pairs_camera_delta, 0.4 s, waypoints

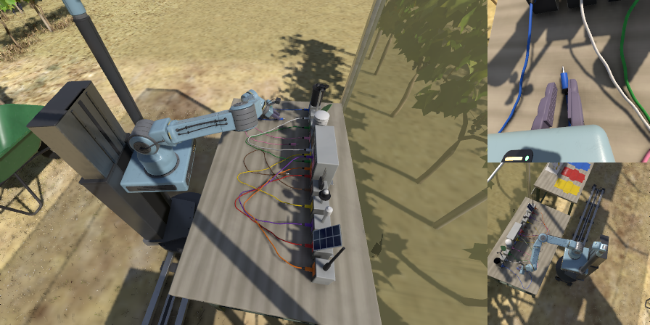R 190 -252 1205, 81 37 45, -1 78 -63, 19. Camera 812, -6 -63 -77

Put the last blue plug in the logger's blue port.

position x=+9 y=+7 z=+9 rotation rx=+0.0 ry=-0.3 rz=-0.3
